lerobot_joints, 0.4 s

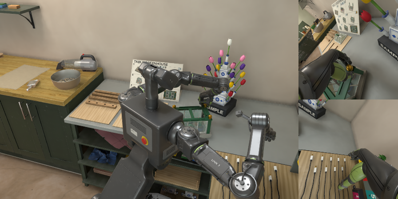R joints 91 104 -62 127 -88 79 -156, 334 -419 254, 0 0 -100, 100 0 0, 96, tips 15 -12 123, 21 106 124, 4 106 125, -13 107 122, -28 104 102. L joints 103 -9 -109 47 94 -115 147, 539 33 166, 0 0 -100, 14 -99 0, 23, tips 15 -28 125, 24 -65 126, 6 -66 126, -10 -40 66, -22 -39 59. Torso joints 366. Base. Camera -652 -740 1065, 57 63 -53, 74 -67 -1
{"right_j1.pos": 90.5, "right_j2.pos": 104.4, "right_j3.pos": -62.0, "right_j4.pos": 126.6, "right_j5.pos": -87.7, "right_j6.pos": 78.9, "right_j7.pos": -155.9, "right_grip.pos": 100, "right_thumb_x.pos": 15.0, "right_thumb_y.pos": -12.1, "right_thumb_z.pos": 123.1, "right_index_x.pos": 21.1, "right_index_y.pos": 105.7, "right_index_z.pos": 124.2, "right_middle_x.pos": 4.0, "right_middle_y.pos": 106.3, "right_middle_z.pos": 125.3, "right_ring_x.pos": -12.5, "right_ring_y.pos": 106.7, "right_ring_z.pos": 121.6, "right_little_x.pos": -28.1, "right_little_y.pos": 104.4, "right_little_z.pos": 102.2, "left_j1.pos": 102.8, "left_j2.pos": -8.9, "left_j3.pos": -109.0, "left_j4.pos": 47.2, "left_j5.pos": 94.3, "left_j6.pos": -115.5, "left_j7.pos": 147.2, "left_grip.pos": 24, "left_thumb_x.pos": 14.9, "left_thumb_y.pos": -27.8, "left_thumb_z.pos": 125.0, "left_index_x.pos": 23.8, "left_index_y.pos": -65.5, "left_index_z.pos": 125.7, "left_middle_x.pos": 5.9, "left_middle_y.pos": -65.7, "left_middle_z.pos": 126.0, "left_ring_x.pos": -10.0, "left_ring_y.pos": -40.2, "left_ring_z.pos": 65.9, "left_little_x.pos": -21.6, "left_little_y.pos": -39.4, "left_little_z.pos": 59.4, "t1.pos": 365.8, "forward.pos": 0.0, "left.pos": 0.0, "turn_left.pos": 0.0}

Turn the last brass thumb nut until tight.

{"right_j1.pos": 90.4, "right_j2.pos": 104.5, "right_j3.pos": -62.2, "right_j4.pos": 126.8, "right_j5.pos": -87.8, "right_j6.pos": 78.6, "right_j7.pos": -155.9, "right_grip.pos": 100, "right_thumb_x.pos": 14.9, "right_thumb_y.pos": -12.0, "right_thumb_z.pos": 123.1, "right_index_x.pos": 21.1, "right_index_y.pos": 105.6, "right_index_z.pos": 124.3, "right_middle_x.pos": 3.9, "right_middle_y.pos": 106.3, "right_middle_z.pos": 125.3, "right_ring_x.pos": -12.6, "right_ring_y.pos": 106.7, "right_ring_z.pos": 121.6, "right_little_x.pos": -28.2, "right_little_y.pos": 104.3, "right_little_z.pos": 102.2, "left_j1.pos": 105.7, "left_j2.pos": 2.3, "left_j3.pos": -106.2, "left_j4.pos": 74.1, "left_j5.pos": 81.2, "left_j6.pos": -103.9, "left_j7.pos": 129.3, "left_grip.pos": 3, "left_thumb_x.pos": 14.9, "left_thumb_y.pos": -36.1, "left_thumb_z.pos": 123.0, "left_index_x.pos": 23.6, "left_index_y.pos": -61.3, "left_index_z.pos": 124.8, "left_middle_x.pos": 5.9, "left_middle_y.pos": -61.4, "left_middle_z.pos": 124.0, "left_ring_x.pos": -10.0, "left_ring_y.pos": -40.2, "left_ring_z.pos": 62.9, "left_little_x.pos": -20.6, "left_little_y.pos": -39.4, "left_little_z.pos": 56.4, "t1.pos": 367.3, "forward.pos": 0.0, "left.pos": -0.1, "turn_left.pos": 0.0}
